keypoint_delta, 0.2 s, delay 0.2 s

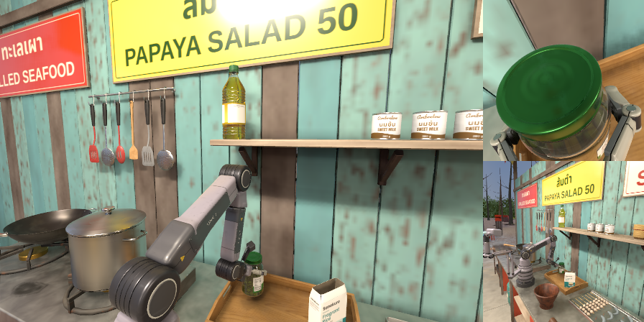R 47 504 762, 45 49 75, 86 0 -51, 82. Camera 630, 0 11 99, 100 0 0

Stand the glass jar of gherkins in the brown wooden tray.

R500531500507500495492500504
